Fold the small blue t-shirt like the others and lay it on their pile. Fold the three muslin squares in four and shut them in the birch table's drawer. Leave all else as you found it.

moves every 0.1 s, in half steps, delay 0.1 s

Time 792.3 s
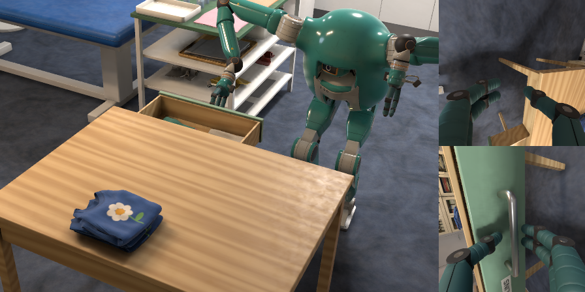C533 R505813800462553424524585547029t500476645i512523647m488522647e519738904 L656759709481591462459458419036t500527645i512474647m488474646e739720747

Rt500502500i500499500m500499500
Rt500507498i500494498m500494498
Rt500504500i500496500m500496500
Rt500507498i500494499m500493499
Rt500499501i500501501m500501501
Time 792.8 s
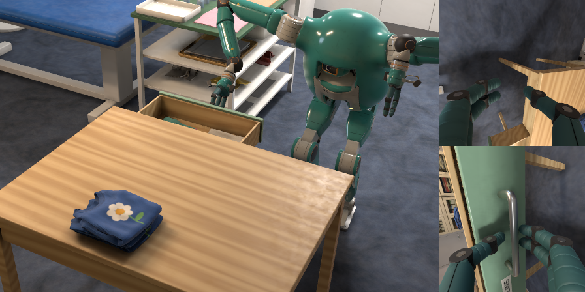C533 R505813800462553424524585547017t500483644i512517646m488516646e519738904 L656759709481591462459458419036t500527645i512474647m488474646e739720747

Ri500500501m500501501
Rt500499501m500501500
Rt500506498i500495498m500494498
Rt500503500i500496500m500497500
Rt500507498i500494498m500494498
Rt500513495i500489496m500489496
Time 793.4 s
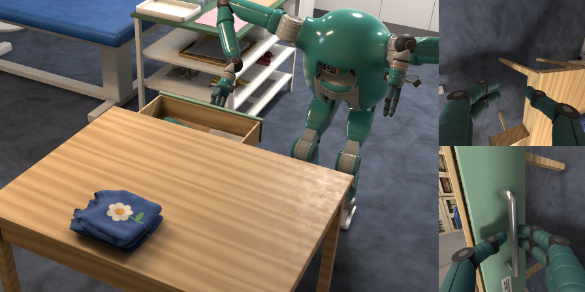C533 R505813800462553424524585547013t500485644i512515646m488515646e519738904 L656759709481591462459458419036t500527645i512474647m488474646e739720747

Rt500498501i500501500m500501500
Ri500502502m500502502
Ri500503501
Rt500507498i500494498m500494498
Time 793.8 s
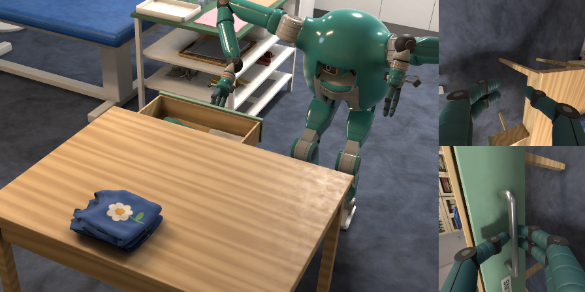C533 R505813800462553424524585547013t500485645i512515647m488515647e519738904 L656759709481591462459458419036t500527645i512474647m488474646e739720747

Rt500518492i500486494m500486494
Rt500522489i500483493m500483492
Rt500516491
Rt500516492i500484493m500484493
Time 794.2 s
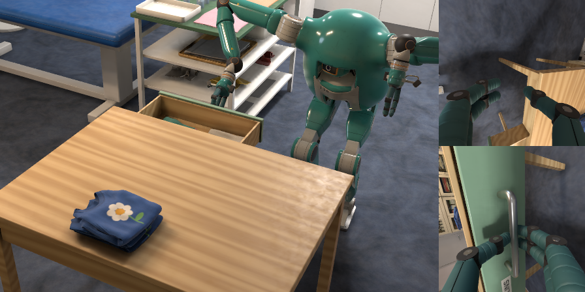C533 R505813799462553424524585547002t500493642i512512645m488512645e519738903 L656759708481591462459458419036t500527645i512474647m488474646e739720747

Rt500513494
Rt500508497i500488495m500488495
Rt500505499i500490497m500490497
Rt500508496i500488495m500488495
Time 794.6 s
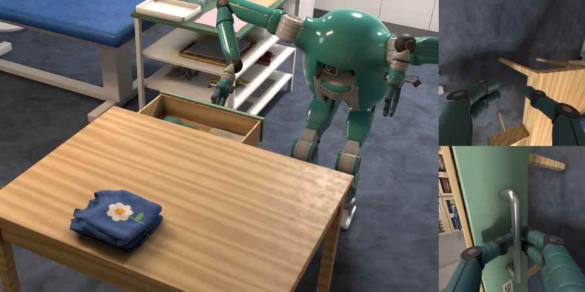C533 R505814799462553424524585547000t500499640i512507644m488507644e519739903 L656759708481591462459458419036t500527645i512474647m488474646e739720747

Rt500509495m500487494
Rt500511494i500485493m500485493
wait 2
R500494500t500512493i500487494m500486494
R497494492
R493496485t500512493i500486494
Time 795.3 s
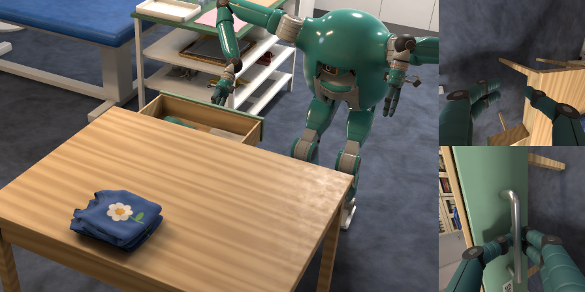C533 R505814799462553424524585547000t500501640i512506645m488505645e518738902 L656759708481591462459458419036t500527645i512474647m488474646e739720747

R488496475
R483496467t500511494
R481496462
R505500510m500486494
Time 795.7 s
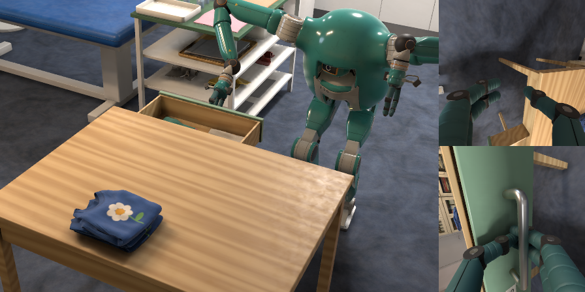C533 R502814793462553424524585547000t500501641i512505645m488505645e514737895 L656759709481591462459458419036t500527645i512474647m488474646e739720747

Rt500512493
Ri500486493m500486493
hold
hold
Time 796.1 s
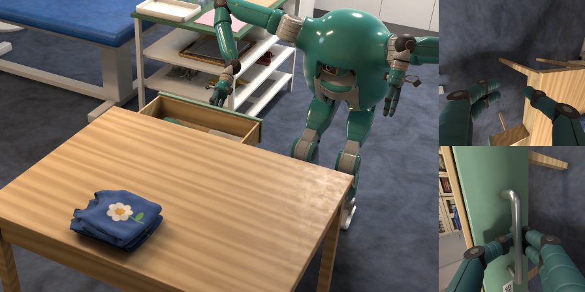C533 R503814796462553424524585547000t500501641i512505645m488505645e516737898 L656759708481591462459458419036t500527645i512474647m488474646e739720747

hold
R500498496
R495498488
R490498479
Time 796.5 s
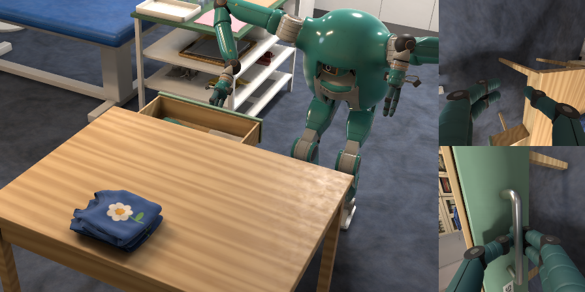C533 R503814795462553424524585547000t500501641i512504645m488504645e515737897 L656759709481591462459458419036t500527645i512474647m488474646e739720747

R485498471t500512493m500486493
R481498465
R479498462
R479498462
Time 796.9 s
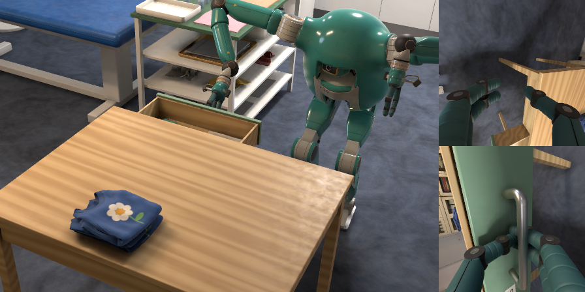C533 R500814789462553424524585547000t500502641i512504645m488504645e512735889 L656759709481591462459458419036t500527645i512474647m488474646e739720747

R481498462
R481498462
R481498462t500505497i500492497m500491497
R481498462t500499500i500497499m500496499
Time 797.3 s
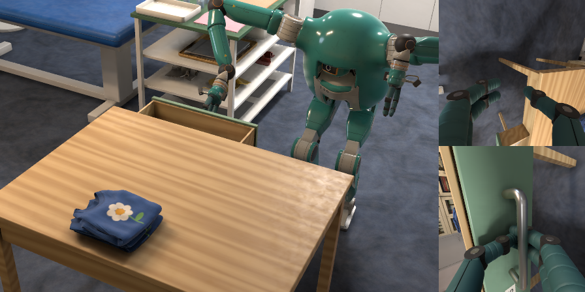C533 R496814781462553424524585547000t500501641i512504645m488504645e509732879 L656759709481591462459458419036t500527645i512474647m488474646e739720747

R481498462t500493503i500502501m500501501
R481498462m500502501
R481498462t500500501i500497499m500497499
R481498462t500508496i500489495m500489495
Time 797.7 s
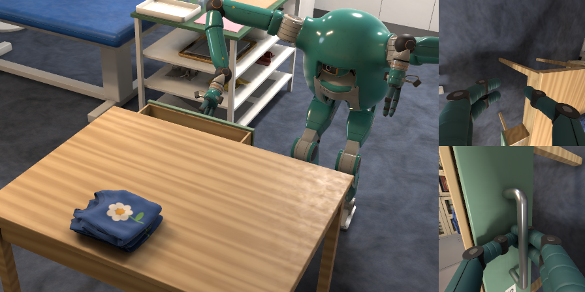C533 R492814774462553424524585547000t500500641i512506646m488507646e507731871 L656759709481591462459458419036t500527645i512474647m488474646e739720747

R481498462t500513492i500484492m500484492
R480498460t500511493i500486493m500485493
R480496460t500507497i500489495m500489495
R480496460t500502499i500493497m500493497
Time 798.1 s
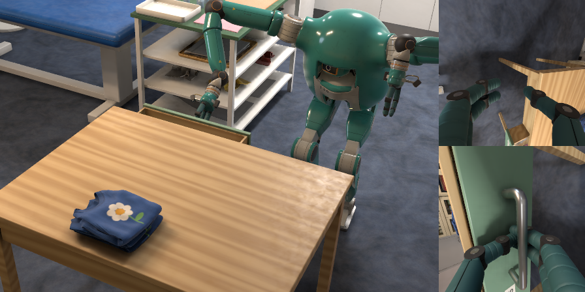C533 R488814767462554425525584548000t500502640i512505645m488505645e506730863 L656759709481591462459458419036t500527645i512474647m488474646e739720747

R481496462t500499501i500496499m500496498
R483496461
R483496461t500501500i500495498m500495498
R480498460t500498501i500498499m500497499
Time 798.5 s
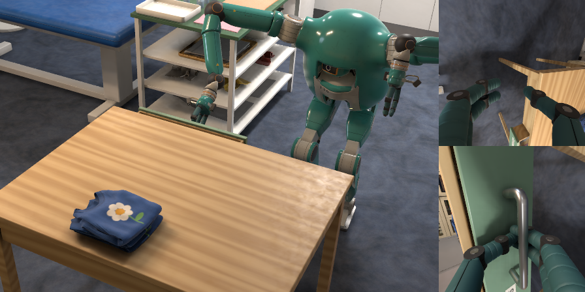C533 R485814759462553425525584548000t500500642i512505645m488506646e506730856 L656759709481591462459458419036t500527645i512474647m488474646e739720747

R480498460t500495503i500500501m500499500
R485498465t500496502i500499500
R490498475t500504498i500492496m500492496
R494498482t500505497i500491495m500490495
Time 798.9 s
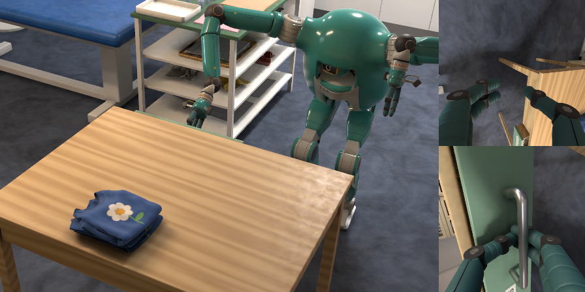C533 R482814753462554425525584548000t500500642i512506646m488506646e506730850 L656759709481591462459458419036t500527645i512474647m488474646e739720747

Rt500504498i500492496m500492496
R497496494t500499501i500496499m500496499
Rt500496503i500498500m500498500
Rt500497502
R497498492t500498501i500497499m500497499
